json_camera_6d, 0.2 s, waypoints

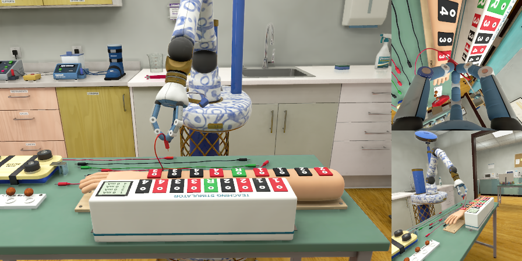R -81 18 833, -16 98 -12, -33 -17 -93, 5, tips 0 -14 146, 8 2 142, -8 2 142. Base. Camera 1297, -2 -94 -34
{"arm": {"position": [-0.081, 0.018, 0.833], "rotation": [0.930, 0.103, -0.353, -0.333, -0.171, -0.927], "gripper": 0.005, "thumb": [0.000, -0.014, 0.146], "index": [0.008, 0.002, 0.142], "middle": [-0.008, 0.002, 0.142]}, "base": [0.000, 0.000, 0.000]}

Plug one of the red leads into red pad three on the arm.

{"arm": {"position": [-0.103, 0.022, 0.821], "rotation": [0.954, 0.084, -0.288, -0.239, -0.371, -0.897], "gripper": 0.000, "thumb": [0.000, -0.013, 0.146], "index": [-0.002, 0.000, 0.137], "middle": [0.003, 0.000, 0.137]}, "base": [0.000, 0.000, 0.000]}
